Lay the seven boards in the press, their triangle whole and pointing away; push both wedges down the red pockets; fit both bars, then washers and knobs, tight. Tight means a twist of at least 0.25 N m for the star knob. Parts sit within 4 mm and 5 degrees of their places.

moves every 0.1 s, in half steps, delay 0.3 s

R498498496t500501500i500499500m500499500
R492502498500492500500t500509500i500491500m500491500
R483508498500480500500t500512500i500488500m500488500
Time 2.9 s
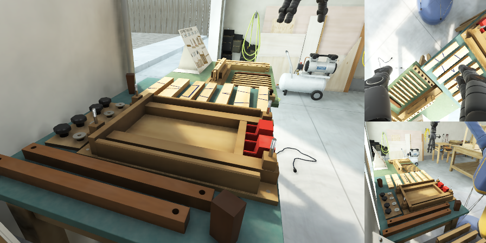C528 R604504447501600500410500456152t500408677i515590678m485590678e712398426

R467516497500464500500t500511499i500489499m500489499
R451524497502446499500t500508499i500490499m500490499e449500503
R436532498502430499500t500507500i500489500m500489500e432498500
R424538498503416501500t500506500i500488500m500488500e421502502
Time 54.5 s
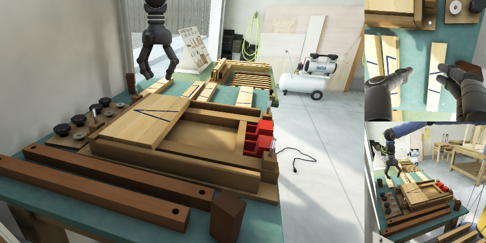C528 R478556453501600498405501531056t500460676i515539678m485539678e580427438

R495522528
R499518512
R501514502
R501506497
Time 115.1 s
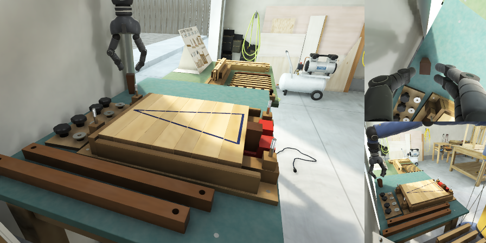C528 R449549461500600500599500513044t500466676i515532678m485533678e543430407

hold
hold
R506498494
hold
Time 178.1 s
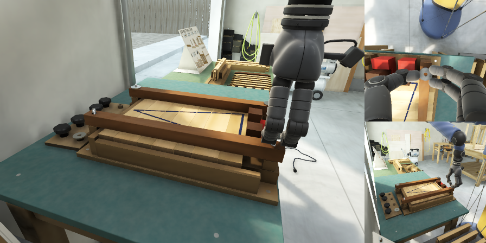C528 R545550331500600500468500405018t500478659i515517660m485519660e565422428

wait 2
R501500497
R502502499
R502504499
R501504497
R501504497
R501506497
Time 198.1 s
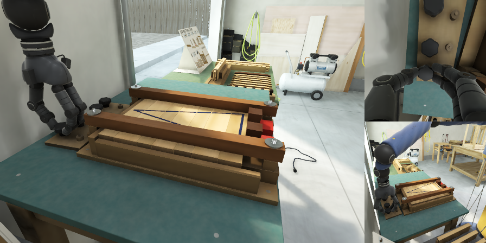C528 R423567369500600501597500477029t500475676i515524677m485527678e523431376

R509424495499494498500
R520418491499488498500t500510497m500490497
R539426484500478500500i500494499m500489497
R561440478500464500500t500511496i500494498
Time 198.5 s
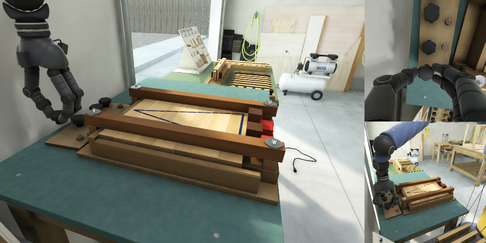C528 R423558369500600501597501476029t500474676i515524677m485528678e524425380

R581460472499452498500t500513496i500492498m500487496
R599478465499440498500t500513495
R611490461499432498500
R617494460498428496500e536450537
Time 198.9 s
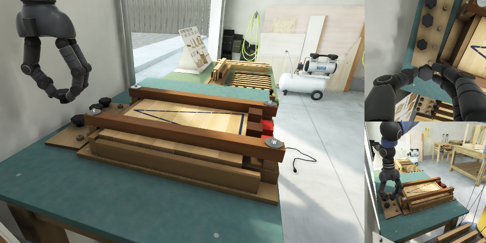C528 R432542367499600501600501494029t500475676i515524678m485528678e530409390

R618496457498428496500e535450531
R618498457499428498500e533456528
R616498458499428498500
R619496459499428498500
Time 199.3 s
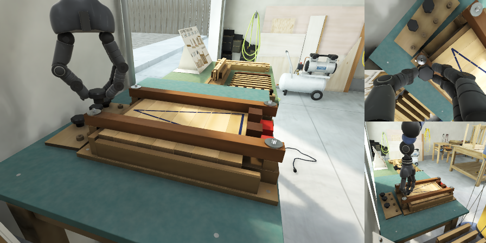C528 R455539359499600501590501543028t500475676i515524678m485527678e540396402

R621498459500428496500e533486532
R618496457500430496500e532500535
R616498458499430498500e528494526
R617498460499428498500e529512532
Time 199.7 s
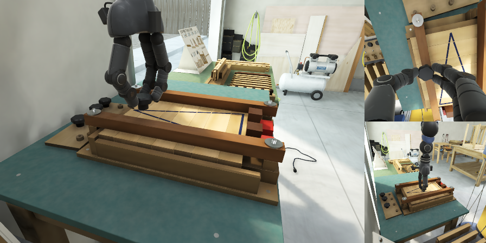C528 R485539350499600501548500588028t500475676i515524678m485527678e548385408

R619496459501428497500e527520533
R619496459501428497500e516506517
R613498457499430498500e509494504
R603500460499436498500e510520515
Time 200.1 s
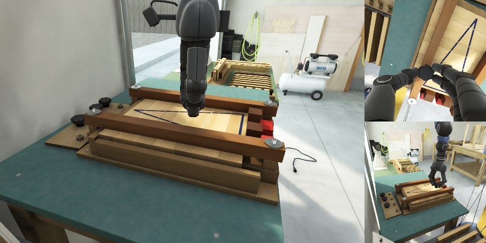C528 R511538341499600500495500600028t500475676i515524678m485527678e555384415

R589504468501446497500e512546526
R571510475501458497500
R548514483499472498500
R530514488499482498500
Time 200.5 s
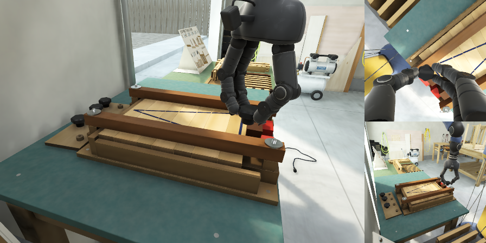C528 R536538333499600500446500584028t500475676i515524678m485527678e558386417

R516512491501492497500t500510497i500493498m500488497
R506510494t500508497i500495498m500490497
R503506496500500500500
hold
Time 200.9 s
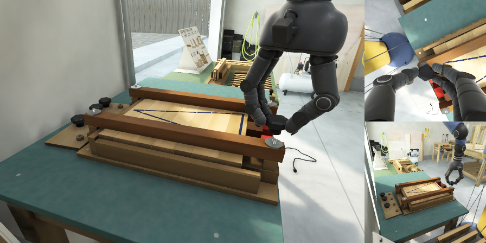C528 R545542331500600499431501572028t500475676i515524678m485527678e557392419

Ri500495499
hold
hold
hold
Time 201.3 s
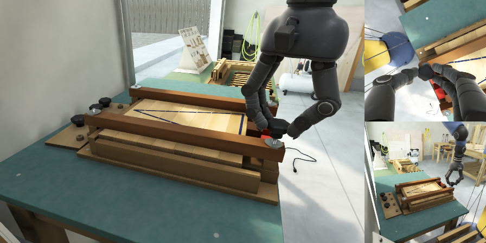C528 R546543330500600499430501572029t500474676i515524677m485527678e556394419

R499502498
R499506498
R501504497
R501502497
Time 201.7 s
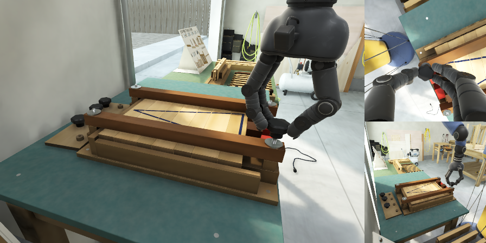C528 R546543330500600499430501572029t500474676i515524678m485527678e556394419

R501502497
R501504497
R501504497
R501504497503506501500
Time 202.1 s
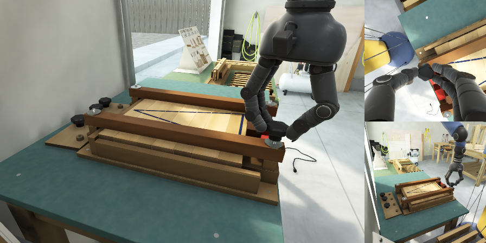C528 R545544331500600499430501572029t500474676i515524678m485527678e556395419

R499500498502536499500t500510497
R499500498500568500500t500512497i500494498m500489497e511512512
R500500500500584500500t500513496i500493498m500488497
R500500500500586500500t500514496i500492498e511512512
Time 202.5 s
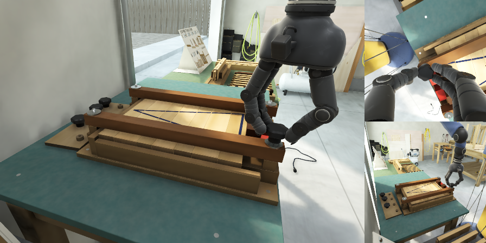C528 R545545330500600500435500576029t500474676i515524677m485527678e555396418

R499500498500584500500m500488496
R501500497500586500500i500493498e507510510
R502500499500588500500
R502500499500586500500
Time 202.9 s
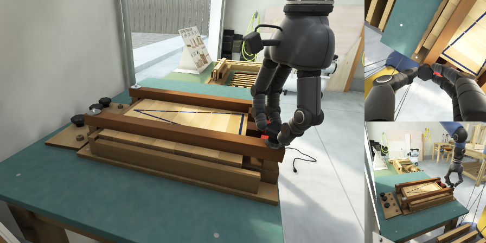C528 R545545331500600500491500600029t500474676i515523677m485526678e557399420

R502500499500584500500e513514511
R501500497500578500500
R501500497500548500500
R501500497500518500500
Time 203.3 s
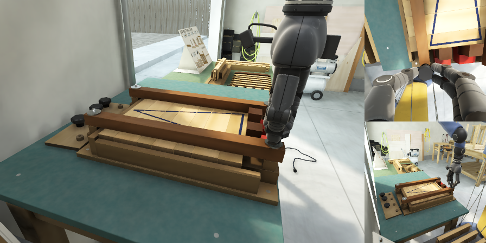C528 R545546331500600500548500588028t500474676i515523677m485526678e558401421

hold
hold
Rt500510497i500495499m500491498
Rt500504499i500498499m500497499
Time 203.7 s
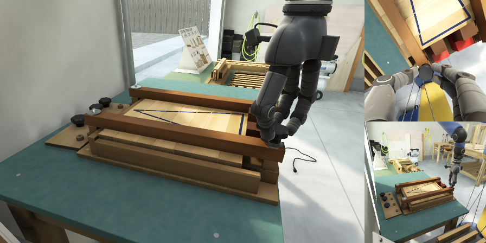C528 R545546331500600500578500563028t500474676i515523677m485527678e559402422

R501498497t500499500i500501500m500501500
Rt500498500i500502500m500502500
Rt500497500i500503500m500503500
Rt500496500i500504500m500504500
Rt500493500i500508500m500505500
Rt500495500i500507501m500503500
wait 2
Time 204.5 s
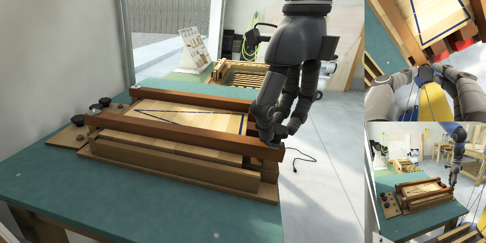C528 R545546331500600500577500563035t500471677i515526677m485530678e559402422

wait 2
R504498498
R508496502
R511496508
R503498523
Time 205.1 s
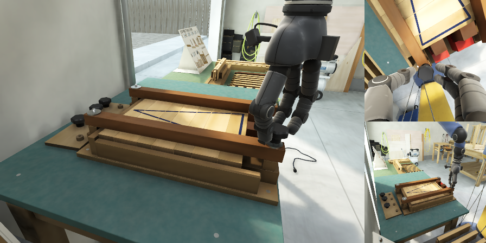C528 R545546331500600500577500563046t500465677i515533678m485533678e559402422

R497498540
R510498547e552490538
R529498541t500504499e550496534
R545498524t500505499e549520535
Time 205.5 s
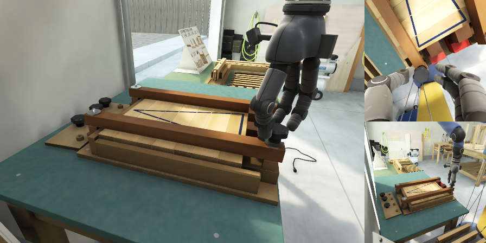C528 R546545335500600500577500563049t500462677i515533678m485533678e562402425

R555498500t500506499e542548532
R552498474t500506499e513542511
R540500456
R515500444t500497501
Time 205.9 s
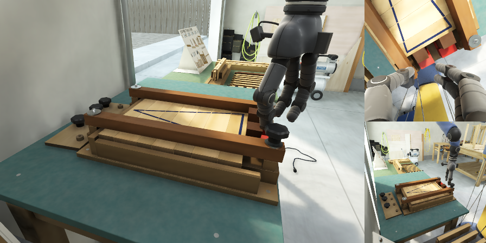C528 R552545344500600500578500562046t500465676i515533678m485533678e573402433

R493500440t500495501
R470500453t500493502
R453500473t500491502
R446500497t500490502
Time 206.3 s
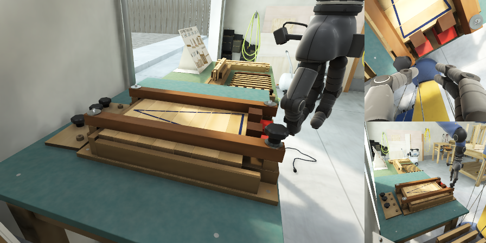C528 R559545335500600500578500563039t500472675i515533678m485533678e569408431

R445500521t500490502e510484506
R464498538e529484521
R484496547t500500499e548492533
R509498545t500503499
